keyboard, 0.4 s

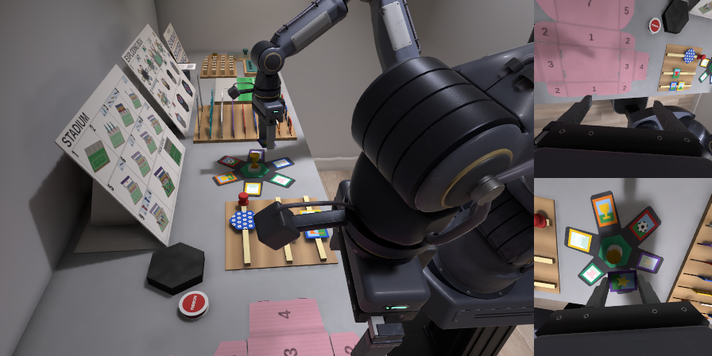R 6 483 890, 0 100 -1, -35 1 93, 49. L 92 313 247, -1 96 26, -6 -26 96, 110. Base. Camera 567, 1 57 82, 100 -1 0

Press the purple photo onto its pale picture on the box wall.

R> a24 f34 w48 e19 x3
